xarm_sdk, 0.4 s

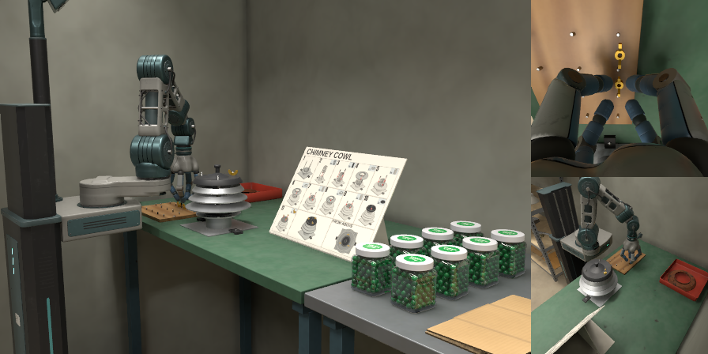R 404 67 57, 0 0 -100, 69 -73 0, 32, tips 0 -25 157, 25 0 157, 0 25 158, -25 0 157. Base. Camera -610 -1707 437, 61 78 -15, 78 -62 -1
arm.set_servo_cartesian([404.1, 66.9, 57.4, -179.9, 0.1, 43.4])
arm.set_gripper_position(169)
arm.move_thumb(0.0, -25.4, 157.3)
arm.move_index(25.2, 0.0, 157.4)
arm.move_middle(0.0, 25.4, 157.5)
arm.move_ring(-25.4, 0.0, 157.3)
base.move(0.0, 0.0, 0.0)

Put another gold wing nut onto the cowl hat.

arm.set_servo_cartesian([402.8, 66.8, 46.5, -179.9, 0.0, 42.9])
arm.set_gripper_position(123)
arm.move_thumb(0.0, -21.4, 155.3)
arm.move_index(18.2, 0.0, 154.4)
arm.move_middle(0.0, 18.4, 154.5)
arm.move_ring(-18.4, 0.0, 154.2)
